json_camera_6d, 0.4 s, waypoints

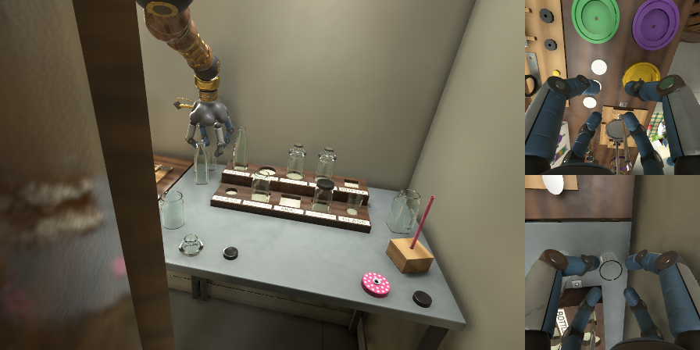R -180 -99 1020, -5 80 60, 83 -30 47, 61, tips 0 -40 179, 40 0 179, 0 40 179, -40 0 179. L -520 -77 762, -7 88 46, 65 40 -65, 59, tips 0 39 179, 40 0 179, 0 -39 179, -39 0 179. Base. Camera 493, 7 -88 -47
{"right": {"position": [-0.180, -0.099, 1.020], "rotation": [-0.558, -0.517, 0.649, 0.828, -0.300, 0.473], "gripper": 0.061, "thumb": [0.000, -0.040, 0.179], "index": [0.040, 0.000, 0.179], "middle": [0.000, 0.040, 0.179], "ring": [-0.040, 0.000, 0.179]}, "left": {"position": [-0.520, -0.077, 0.762], "rotation": [0.754, -0.255, 0.605, 0.653, 0.395, -0.646], "gripper": 0.059, "thumb": [0.000, 0.039, 0.179], "index": [0.040, 0.000, 0.179], "middle": [0.000, -0.039, 0.179], "ring": [-0.039, 0.000, 0.179]}, "base": [0.000, 0.000, 0.000]}

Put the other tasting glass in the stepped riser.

{"right": {"position": [-0.180, -0.097, 1.022], "rotation": [-0.558, -0.517, 0.649, 0.828, -0.300, 0.474], "gripper": 0.059, "thumb": [0.000, -0.038, 0.179], "index": [0.038, 0.000, 0.179], "middle": [0.000, 0.038, 0.179], "ring": [-0.038, 0.000, 0.179]}, "left": {"position": [-0.519, -0.077, 0.762], "rotation": [0.754, -0.255, 0.605, 0.653, 0.395, -0.646], "gripper": 0.059, "thumb": [0.000, 0.039, 0.179], "index": [0.040, 0.000, 0.179], "middle": [0.000, -0.040, 0.179], "ring": [-0.040, 0.000, 0.179]}, "base": [0.000, 0.000, 0.000]}
